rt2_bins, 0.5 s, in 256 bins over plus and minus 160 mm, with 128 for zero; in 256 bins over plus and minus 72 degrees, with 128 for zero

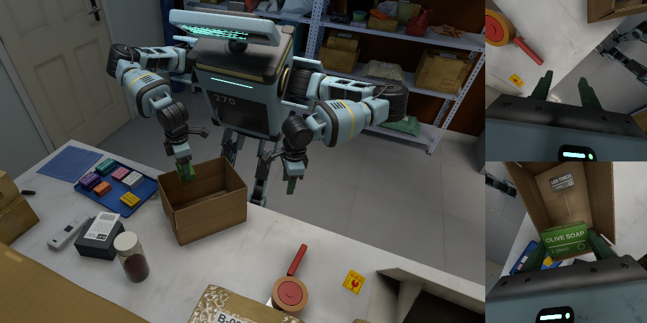R 499 -11 1018, -3 5 -100, 70 72 1, 78. L 422 324 1012, 0 0 -100, -87 -49 0, 50. Base. Camera 1121 451 1729, -69 -28 -67, -40 92 2

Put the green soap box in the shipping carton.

0 124 149 128 128 129 134 81 128 128 128 128 128 128 139 128 128 128
